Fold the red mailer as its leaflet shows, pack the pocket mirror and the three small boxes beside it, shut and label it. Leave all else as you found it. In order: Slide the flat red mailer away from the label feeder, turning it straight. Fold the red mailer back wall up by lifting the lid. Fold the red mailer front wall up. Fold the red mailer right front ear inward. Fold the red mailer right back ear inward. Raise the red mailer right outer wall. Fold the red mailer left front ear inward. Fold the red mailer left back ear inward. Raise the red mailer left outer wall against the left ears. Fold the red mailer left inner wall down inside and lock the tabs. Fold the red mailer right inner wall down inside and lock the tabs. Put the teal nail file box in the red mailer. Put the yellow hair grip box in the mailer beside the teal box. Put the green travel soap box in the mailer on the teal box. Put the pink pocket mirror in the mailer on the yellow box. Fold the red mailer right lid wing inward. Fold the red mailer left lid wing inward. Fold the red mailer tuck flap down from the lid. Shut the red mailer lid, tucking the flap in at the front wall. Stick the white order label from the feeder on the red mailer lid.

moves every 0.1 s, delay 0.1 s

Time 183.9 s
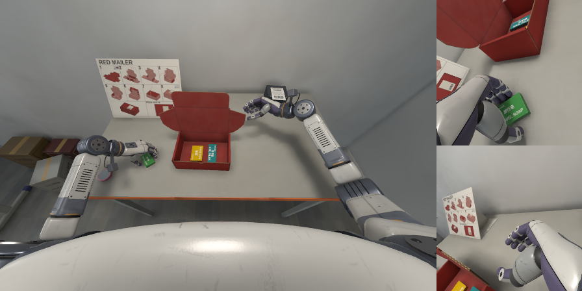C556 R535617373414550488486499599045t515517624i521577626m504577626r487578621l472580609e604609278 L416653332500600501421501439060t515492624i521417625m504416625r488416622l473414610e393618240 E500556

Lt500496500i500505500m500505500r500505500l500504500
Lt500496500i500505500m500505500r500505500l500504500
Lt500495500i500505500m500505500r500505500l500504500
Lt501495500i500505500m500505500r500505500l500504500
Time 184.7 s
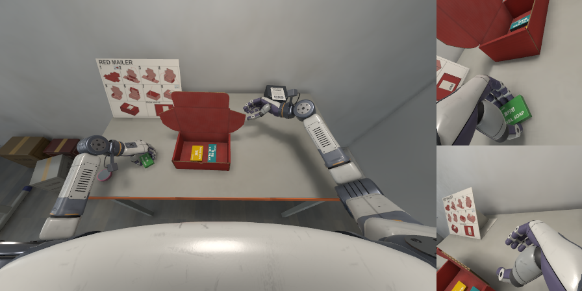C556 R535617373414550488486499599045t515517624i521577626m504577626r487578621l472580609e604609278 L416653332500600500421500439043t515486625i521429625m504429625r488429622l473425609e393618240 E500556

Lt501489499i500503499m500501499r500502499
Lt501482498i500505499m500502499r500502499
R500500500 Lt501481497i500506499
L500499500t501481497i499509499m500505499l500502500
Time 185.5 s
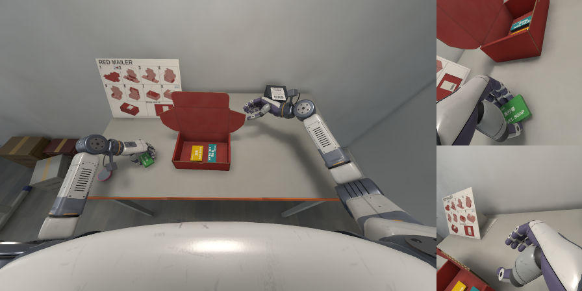C556 R535617373414550488486499599045t515517624i521577626m504577626r487578621l472580609e604609277 L416651332500600501421501439040t516484625i521429626m504429625r488430622l473433609e392617240 E500556

L500465500e493493509
L500477500
L500491500
L500499500
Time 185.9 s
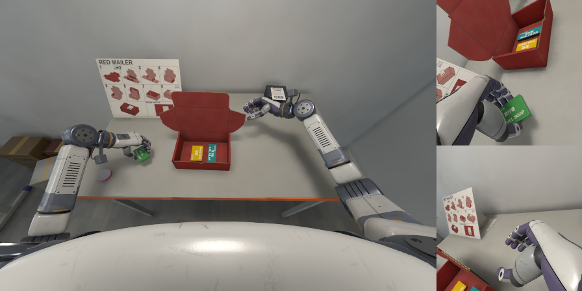C556 R535617373414550488486499599045t515517624i521577626m504577626r487578621l472580609e604609277 L416638332500600501421501439040t516484625i521429626m504430625r488430622l473433609e389615243 E500556

Lt498482497
hold
L504493502500502500500
L511481507500505500500
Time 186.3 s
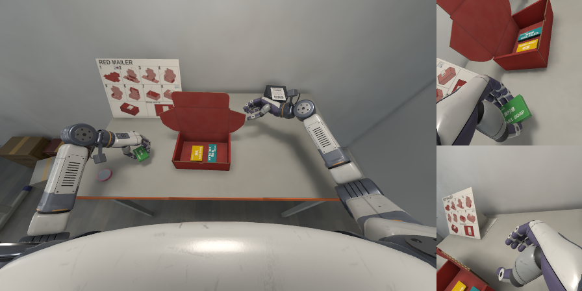C556 R535617373414550488486499599045t515517624i521577626m504577626r487578621l472580609e604609277 L416638332500600501421501439040t515485625i521430626m503429625r488430622l473433609e389615243 E500556

L520472511500508500500
L529471512500511500500
L538479509500512500500
L546490505500512500500
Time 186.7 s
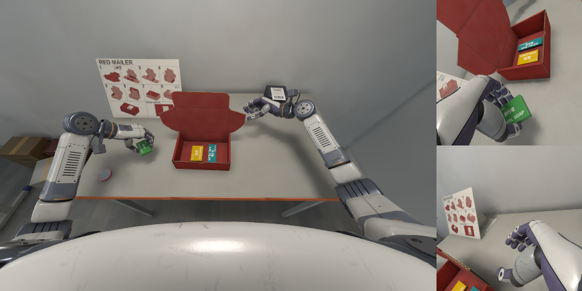C556 R535617373414550488486499599045t515517624i521577626m504577626r487578621l472580609e604609277 L423629336500600501415501447040t515485625i521430625m503429625r488430622l473433609e388613252 E500556

L551498502500512500500e520508525
L552500501500512500500e524509525
L553501502500513500500
L553501502500513500500
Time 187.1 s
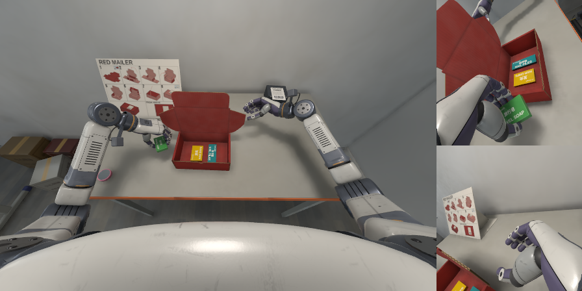C556 R535617373414550488486499599045t515517624i521577626m504577626r487578621l472580609e604609277 L443626337500600500407500462040t515485625i521430625m503429625r488430622l473433609e395615263 E500556

L552501501500512499500
L552501501500512499500
L552503502500512499500
L552507503500512500500
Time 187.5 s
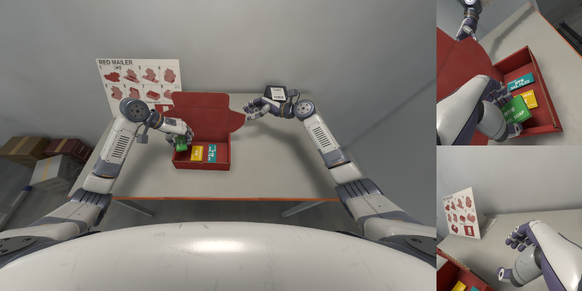C556 R535617373414550488486499599045t515517624i521577626m504577626r487578621l472580609e604609277 L464627338500600500402500479040t515485625i521430625m503429625r488430622l473433609e405616274 E500556

L550511503500512500500e534504520
L550513503500512499500e536504518
L543518503500510499500
L530526502501507500500
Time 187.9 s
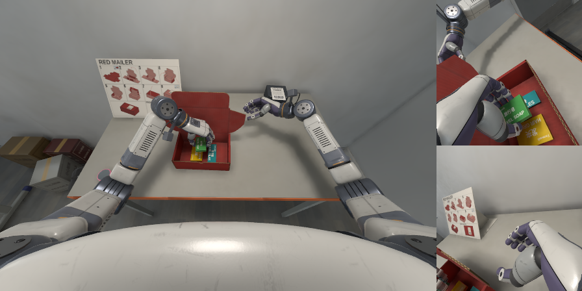C556 R535617373414550488486499599045t515517624i521577626m504577626r487578621l472580609e604609277 L485631339500600500400500497040t515485625i521430625m503429625r488430622l473433609e419618282 E500556

L515532501501504500500
L506535500
L501530500
L499522500
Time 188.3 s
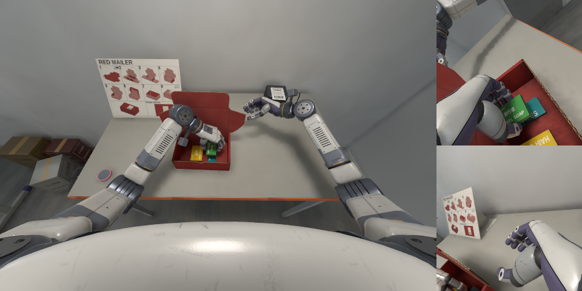C556 R535617373414550488486499599045t515517624i521577626m504577626r487578621l472580609e604609277 L494643340500600500400500504040t515485625i521430625m503429625r488430622l473433609e425620282 E500556

L500512500
hold
hold
hold
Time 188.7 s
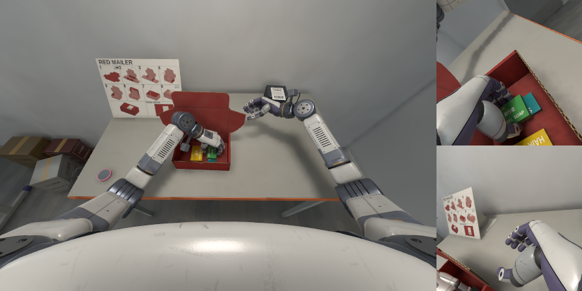C556 R535617373414550488486499599045t515517624i521577626m504577626r487578621l472580609e604609277 L494649340500600500400500504040t515485625i521430625m503429625r488430622l473433609e425621280 E500556

hold
Lt499486498i500507498m501504499r500502500
Lt499495500i500502500m500501500r500501500
Lt500501500i500499500m500499500r500499500l500499500
Lt500503500i500497500m500497500r500497500l500496500
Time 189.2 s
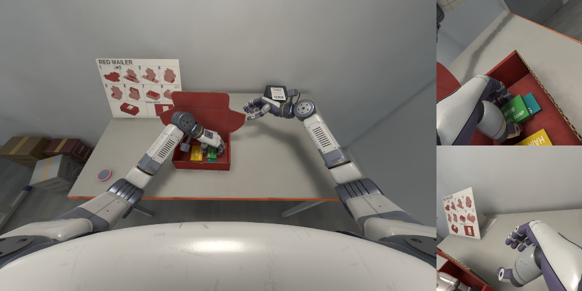C556 R535617373414550488486499599045t515517624i521577626m504577626r487578621l472580609e604609277 L494649340500600500400500504040t514485625i521429625m504429625r487429622l473433609e425621280 E500556

Lt500505500i500495500m500495500r500495500l500494500
Lt500507500i500489500m500490500r500489500l500486500
Lt501502500i500491500l500488500
Lt501499500i500495500l500491500
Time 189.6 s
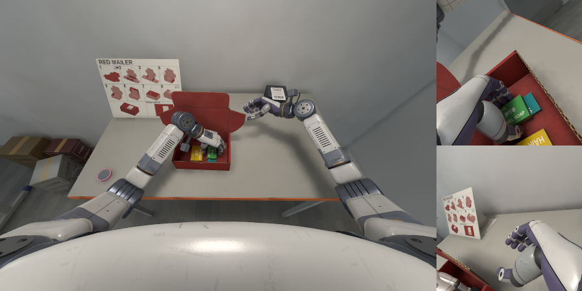C556 R535617373414550488486499599045t515517624i521577626m504577626r487578621l472580609e604609277 L494649340500600500400500504052t514490625i521423626m504423626r487423622l473426610e425621280 E500556

L499499500t500497500l500495500
L500496500t500498500
L499490500
L497479500
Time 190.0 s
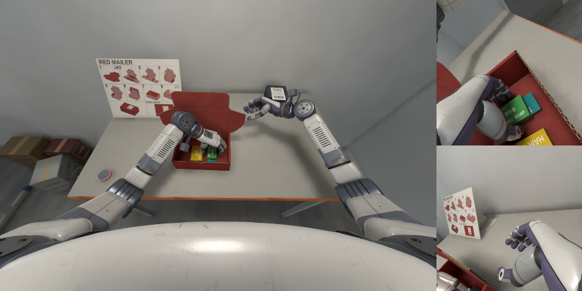C556 R535617373414550488486499599045t515517624i521577626m504577626r487578621l472580609e604609277 L494648340500600500400500504056t515489625i521418626m504418626r487417622l473415610e424621280 E500556

L493469500
L485460499500498500500
L477457497500496500500
L466466496500492500500e480495495
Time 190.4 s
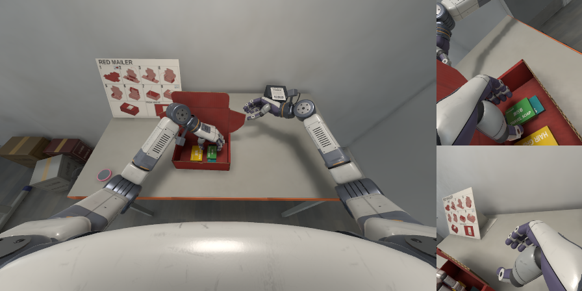C556 R535617373414550488486499599045t515517624i521577626m504577626r487578621l472580609e604609277 L492639340500600501400500503056t515489625i521418626m504418626r487417622l473415610e422618283 E500556

L456478495499488500500
L449491496499486500500
L446497497499486500500
L445500498500487500500
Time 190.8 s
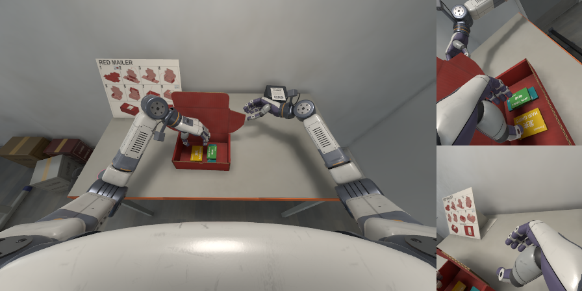C556 R535617373414550488486499599045t515517624i521577626m504577626r487578621l472580609e603609277 L474627338501600500401501488056t515489625i521418626m504418626r487417622l473415610e411617278 E500556

L445500499500487501500
L445499499500486501500e473496473
L446499498500486500500e476496473
L444500498500486500500e477495472
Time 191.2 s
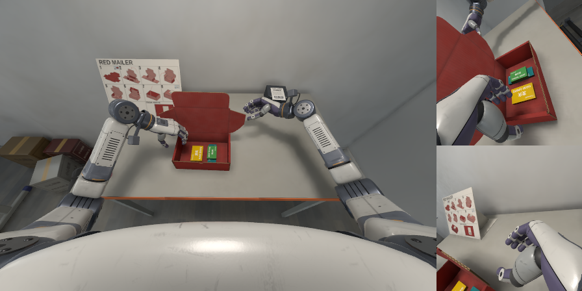C556 R535617373414550488486499599045t515517624i521577626m504577626r487578621l472580609e604609277 L455627337500600501404501472056t515489625i521418626m504418626r487417622l473415610e399615267 E500556

L446501497500487500500
L447504492499486500500
L448507486499486501500
L448509482500486501500
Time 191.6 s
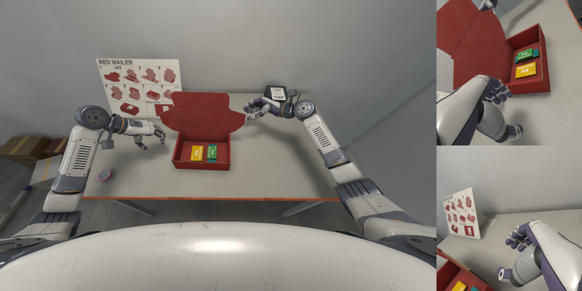C556 R535617373414550488486499599045t515517624i521577626m504577626r487578621l472580609e604609277 L433626336501600501411501454056t515489625i521418626m504418626r487417622l473415610e390613255 E500556

L449510480500487501500e491498460
L450510480500487500500
L451511480500486500500
L450511480500486501500
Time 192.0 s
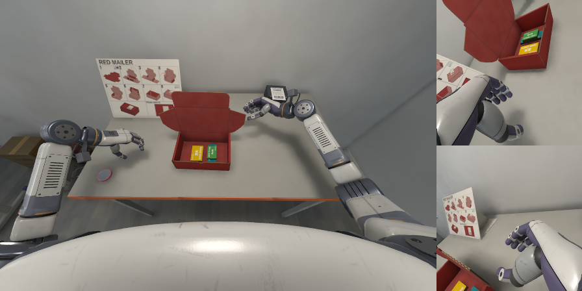C556 R535617373414550488486499599045t515517624i521577626m504577626r487578621l472580609e604609278 L411630329501600500422501437056t515489625i521418626m504418626r487417622l473415610e385612239 E500556

L450511480500486501500
L450510481500486500500
L451510480499487500500
L455509482499488501500
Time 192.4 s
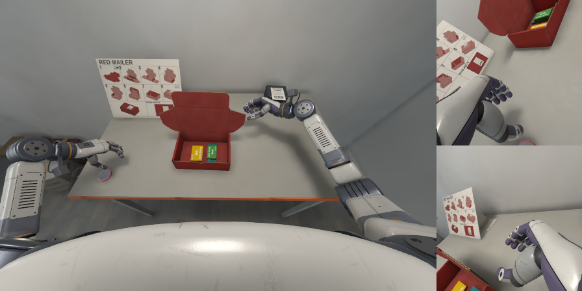C556 R535617373414550488486499599045t515517624i521577626m504577626r487578621l472580609e604609277 L389635320501600501438501421056t515489625i521418626m504418626r487417622l473415610e386611226 E500556

L463508485500490501500
L477505491500494501500
hold
hold
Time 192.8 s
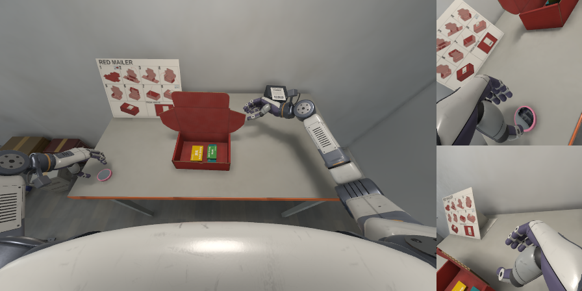C556 R535617373414550488486499599045t515517624i521577626m504577626r487578621l472580609e604609278 L373638313500600501450501414056t515489625i521418626m504418626r487417622l473415610e386610221 E500556

L501500500500500500500
hold
hold
L500507500t500510500i500489500m500489500r500490499l499490498
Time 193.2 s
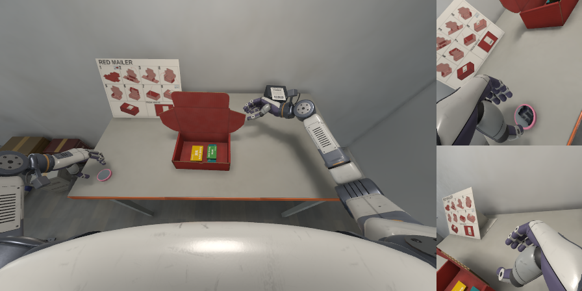C556 R535617373414550488486499599045t515517624i521577626m504577626r487578621l472580609e604609277 L373638313500600501450501413056t515489625i521418626m504418626r487417622l473415610e386610220 E500556

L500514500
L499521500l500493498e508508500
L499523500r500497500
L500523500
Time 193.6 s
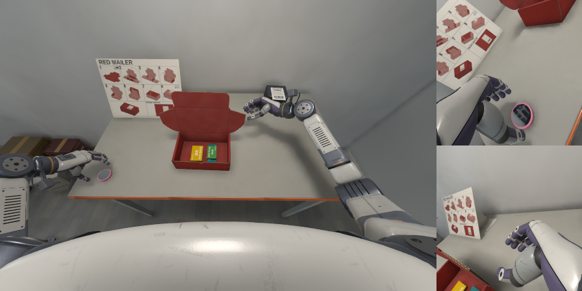C556 R535617373414550488486499599045t515517624i521577626m504577626r487578621l472580609e604609277 L373643313500600500450501413075t515498625i521408626m504408626r487408621l472407608e388612220 E500556

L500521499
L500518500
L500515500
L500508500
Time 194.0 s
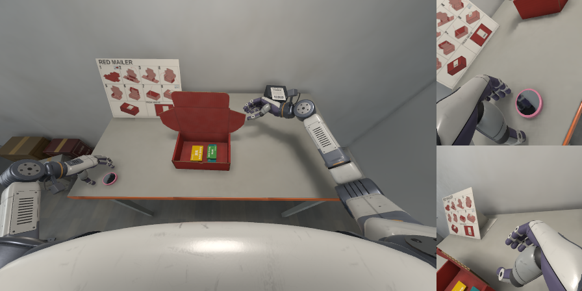C556 R535617373414550488486499599045t515517624i521577626m504577626r487578621l472580609e604609277 L373651313500600501450501413077t515499625i521407626m504407626r487407621l473406607e390614220 E500556

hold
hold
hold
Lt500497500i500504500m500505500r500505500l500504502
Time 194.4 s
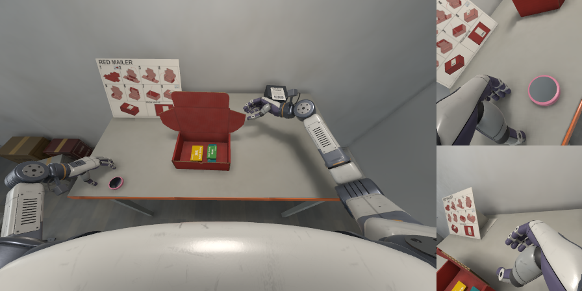C556 R535617373414550488486499599045t515517624i521577626m504577626r487578621l472580609e604609277 L373653313500600501450501414077t515499625i521407626m504407625r487407621l473406607e391615220 E500556

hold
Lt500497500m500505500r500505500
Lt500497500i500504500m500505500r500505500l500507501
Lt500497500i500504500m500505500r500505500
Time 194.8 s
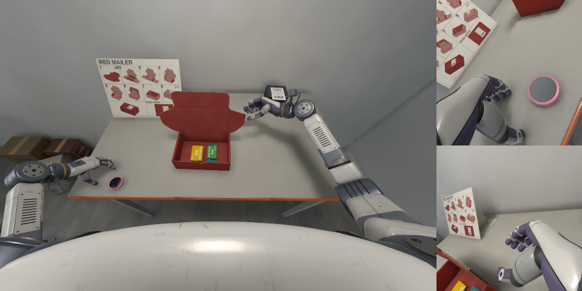C556 R535617373414550488486499599045t515517624i521577626m504577626r487578621l472580609e604609277 L373653313500600501450501414071t515497625i521411626m504411625r487411621l473409609e391615220 E500556

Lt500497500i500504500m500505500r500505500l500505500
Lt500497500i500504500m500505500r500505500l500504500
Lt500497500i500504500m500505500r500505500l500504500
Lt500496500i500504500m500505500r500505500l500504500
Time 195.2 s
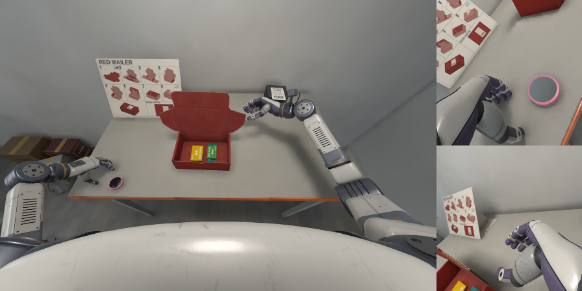C556 R535617373414550488486499599045t515517624i521577626m504577626r487578621l472580609e604609277 L373653313500600501450501414062t515493625i521416626m504417626r487418621l473417609e391615220 E500556

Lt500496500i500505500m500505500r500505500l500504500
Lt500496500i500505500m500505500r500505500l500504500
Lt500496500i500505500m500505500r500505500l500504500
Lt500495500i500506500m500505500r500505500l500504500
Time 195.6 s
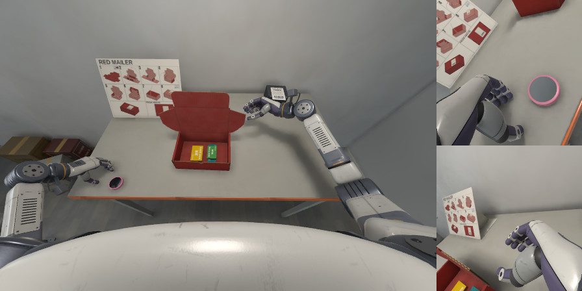C556 R535617373414550488486499599045t515517624i521577626m504577626r487578621l472580609e604609277 L373653313500600501450500414052t515489625i521422626m504424626r487424622l473422609e391615220 E500556

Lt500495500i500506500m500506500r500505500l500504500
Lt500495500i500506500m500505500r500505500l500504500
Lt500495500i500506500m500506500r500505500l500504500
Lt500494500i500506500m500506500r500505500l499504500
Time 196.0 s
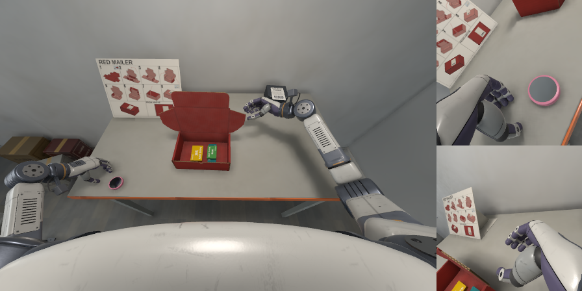C556 R535617373414550488486499599045t515517624i521577626m504577626r487578621l472580609e604609277 L373653313500600501450500414041t515485625i521428626m504430626r487430621l473427609e391615220 E500556

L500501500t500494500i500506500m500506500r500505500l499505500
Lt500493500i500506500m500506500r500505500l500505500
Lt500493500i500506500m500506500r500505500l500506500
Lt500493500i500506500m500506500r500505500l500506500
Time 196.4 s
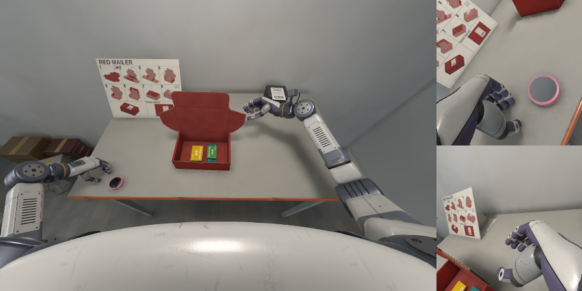C556 R535617373414550488486499599045t515517624i521577626m504577626r487578621l472580609e604609278 L373653313500600501450500414027t515479625i521436626m504438626r487437622l472433609e391615220 E500556

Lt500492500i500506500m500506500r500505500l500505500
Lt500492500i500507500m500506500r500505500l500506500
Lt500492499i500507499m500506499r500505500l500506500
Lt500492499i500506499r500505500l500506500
